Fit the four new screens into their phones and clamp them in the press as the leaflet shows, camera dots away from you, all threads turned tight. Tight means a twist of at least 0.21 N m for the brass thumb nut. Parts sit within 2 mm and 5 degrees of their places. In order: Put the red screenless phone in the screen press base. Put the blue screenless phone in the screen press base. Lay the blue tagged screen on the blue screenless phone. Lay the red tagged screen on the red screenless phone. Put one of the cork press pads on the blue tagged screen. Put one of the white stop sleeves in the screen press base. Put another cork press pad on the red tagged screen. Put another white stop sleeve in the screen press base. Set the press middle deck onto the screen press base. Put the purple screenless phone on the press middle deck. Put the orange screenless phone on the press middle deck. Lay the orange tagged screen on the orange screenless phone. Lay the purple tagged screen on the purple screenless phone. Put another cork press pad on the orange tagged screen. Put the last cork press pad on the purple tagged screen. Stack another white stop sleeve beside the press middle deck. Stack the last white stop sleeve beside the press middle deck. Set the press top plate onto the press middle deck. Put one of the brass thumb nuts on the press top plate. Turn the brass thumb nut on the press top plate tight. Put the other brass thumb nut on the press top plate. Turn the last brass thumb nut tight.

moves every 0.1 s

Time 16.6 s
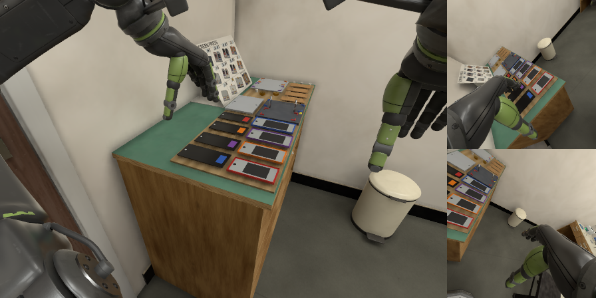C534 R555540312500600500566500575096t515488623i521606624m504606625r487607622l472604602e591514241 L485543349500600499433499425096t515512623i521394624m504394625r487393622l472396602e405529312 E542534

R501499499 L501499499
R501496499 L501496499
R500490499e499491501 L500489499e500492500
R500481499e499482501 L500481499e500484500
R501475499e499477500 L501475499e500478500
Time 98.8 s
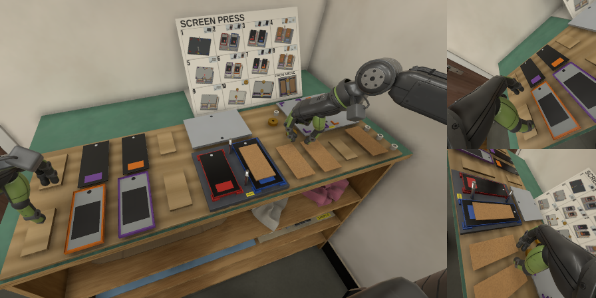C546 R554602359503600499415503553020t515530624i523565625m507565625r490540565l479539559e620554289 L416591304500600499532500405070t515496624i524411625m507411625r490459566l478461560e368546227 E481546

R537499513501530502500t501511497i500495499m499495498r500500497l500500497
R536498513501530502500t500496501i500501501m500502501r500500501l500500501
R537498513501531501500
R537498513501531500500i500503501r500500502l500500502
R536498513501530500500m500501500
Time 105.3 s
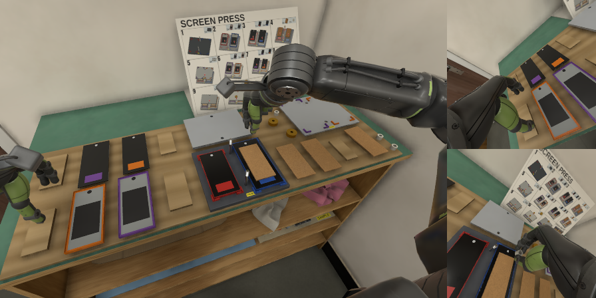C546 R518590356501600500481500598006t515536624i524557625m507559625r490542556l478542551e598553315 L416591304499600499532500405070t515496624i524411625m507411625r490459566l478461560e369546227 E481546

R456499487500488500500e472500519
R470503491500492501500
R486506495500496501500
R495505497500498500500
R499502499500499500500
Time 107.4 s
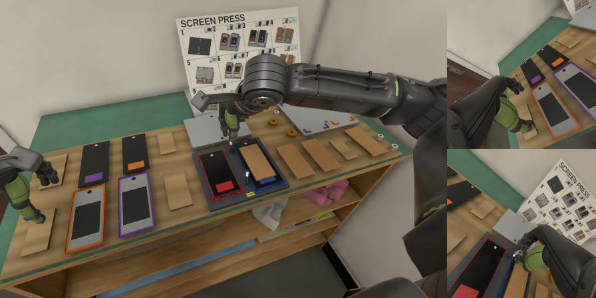C546 R505593351500600500467500595006t515537624i524557625m506558625r490543555l478542551e589554321 L416591304500600499532500405070t515496624i524411625m507411625r490459566l478461560e369546227 E481546

R502502500
R501502501
R501502501
R501501501
R501501500
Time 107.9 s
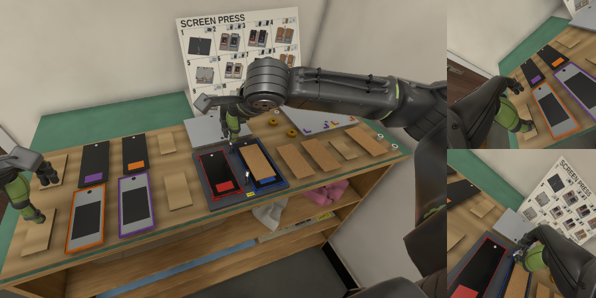C546 R505594352500600500467500595006t515537624i524557625m506558625r490543555l478542551e590555321 L416591304500600499532500405070t515496624i524411625m507411625r490459566l478461560e369546227 E481546

R501501499
R501502499
R500502499
R500501499
R500500499
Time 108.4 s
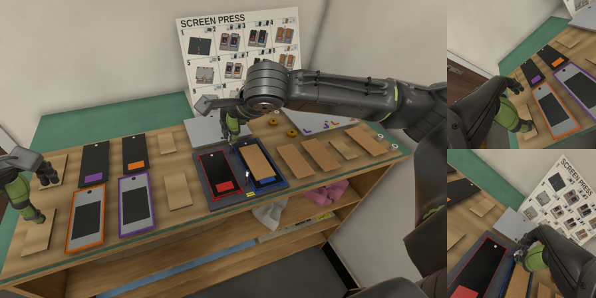C546 R505596352500600500467500595006t515537624i524557625m506558624r490543555l478542551e590556320 L416591304500600499532500405070t515496624i524411625m507411625r490459566l478461560e369546227 E481546

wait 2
R501499499
R501500499
R501506499
R500513499
R500518499
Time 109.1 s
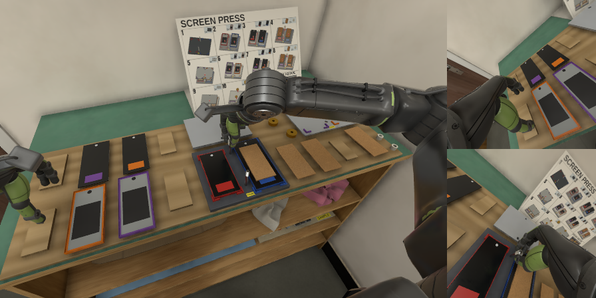C546 R505600352500600500467500595006t515536624i524557625m506558624r490543555l478542551e590557320 L416591304500600499532500405070t515496624i524411625m507411625r490459566l478461560e369546227 E481546

R500519499
R501518499
R501513499t501510497i499494498m500495498
R501507499t500503499i500498499m500498499
Rt500499500i500501500m500501500
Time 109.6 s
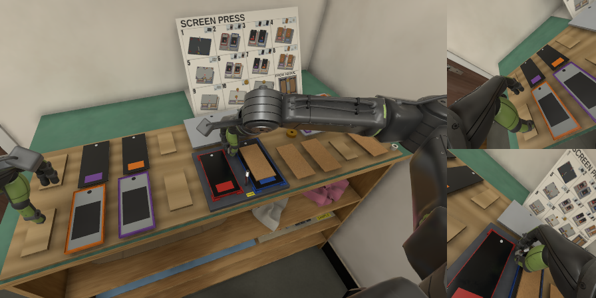C546 R505607352500600500467500595008t515535624i524557625m506559625r490543555l478542551e590561320 L416591304500600499532500405070t515496624i524411625m507411625r490459566l478461560e369546227 E481546

Rt500497500i500503500m500503500
R500499499t500495500i500505500m500505500
Rt500493500i500508500m500507500r500499504l501498503
Rt500495500l500499503
Ri500503500m500502501r500498506l501498505
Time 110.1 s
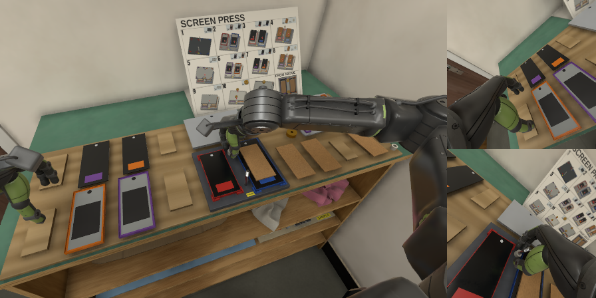C546 R505607352500600500467500595022t515529624i524565625m506566625r490542559l478541553e590561320 L416591304500600499532500405070t515496624i524411625m507411625r490459566l478461560e369546227 E481546

Rr500499503l500499503
hold
Rm501500500r500500502l500500502
hold
Rr500500502
Rr500500502l500500502
Rr500500502
R501497499r500500502
R501489499l501499501
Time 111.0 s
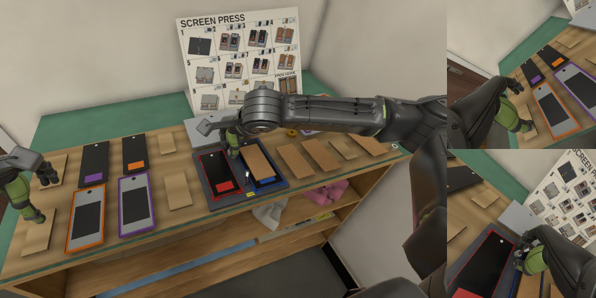C546 R505607352500600500467500595023t515528624i524566625m507566625r490540566l478540559e590561320 L416591304500600499532500405070t515496624i524411625m507411625r490459566l478461560e369546227 E481546

R501479499
R500469499e498483502
R502464499500498500500t500493500i500506500m500506500
R508470499500491500500t500481500i500518500m500518500
R517481498500483500500t500482500i500518500m500518500
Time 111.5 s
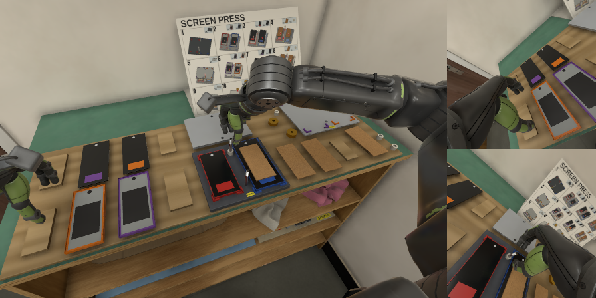C546 R507592352500600500462500593039t515520624i524574626m507574625r490540566l479539560e592554319 L416591304500600499532500405070t515496624i524411625m507411625r490459566l478461560e369546227 E481546

R525491496500476500500
R529496496500471500500
R530499496500469500500
R530500496500469501500
R530499496500469501500
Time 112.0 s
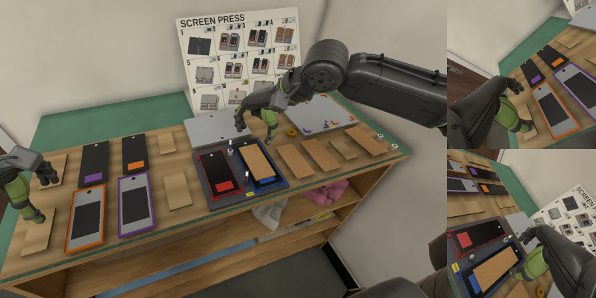C546 R521590350500600500421500561062t515508624i524585625m507585625r490540566l479539560e609555305 L416591304500600499532500405070t515496624i524411625m507411625r490459566l478461560e369546227 E481546

R530499496500469500500
R530499496501468500500
R529500496501468500500
R529500496500469500500
R528500496500469500500
